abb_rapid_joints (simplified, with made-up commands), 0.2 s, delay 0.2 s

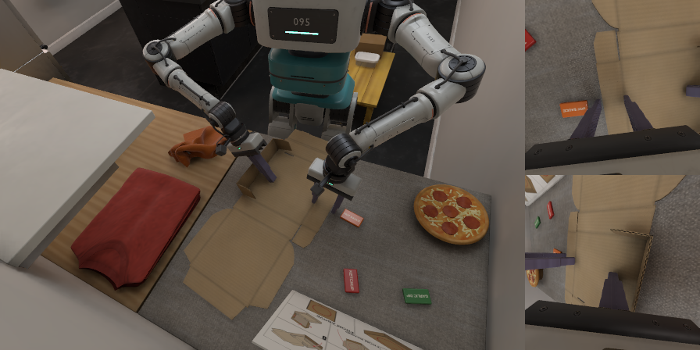R joints 81 39 -100 104 86 -43 77, 466 -20 16, 15 55 -82, -20 -80 -57, 0. L joints 90 34 -103 83 96 -74 34, 517 167 16, -2 -9 -100, -25 -96 10, 54. Torso joints 339. Base. Camera 949 205 770, -52 -28 -81, -32 94 -11
T_ROB_R: MoveAbsJ [80.7,39.0,-99.6,104.0,86.2,-42.9,77.2], v10, fine, tool0;
T_ROB_R: g_MoveTo 0.0;
T_ROB_L: MoveAbsJ [89.6,34.2,-102.6,83.3,95.8,-73.9,33.6], v10, fine, tool0;
T_ROB_L: g_MoveTo 53.5;
Set_torso [338.5];
Set_base [0.0,0.0,0.0];

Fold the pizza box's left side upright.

T_ROB_R: MoveAbsJ [79.1,36.8,-100.7,101.2,85.3,-42.7,77.1], v80, fine, tool0;
T_ROB_L: MoveAbsJ [89.1,31.5,-102.2,83.2,95.9,-73.8,36.1], v80, fine, tool0;
T_ROB_L: g_MoveTo 52.3;
Set_torso [335.9];
Set_base [0.1,0.2,0.0];
